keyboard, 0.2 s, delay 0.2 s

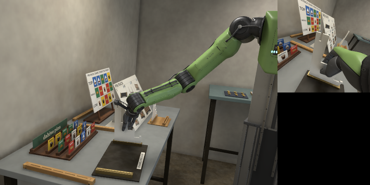R -44 457 1135, -28 95 13, 17 -8 98, 0, tips 15 40 124, 21 55 126, 4 55 125, -12 58 122. Base. Camera 552, 2 23 97, 100 -7 0

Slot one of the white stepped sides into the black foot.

> d1 f4 k1
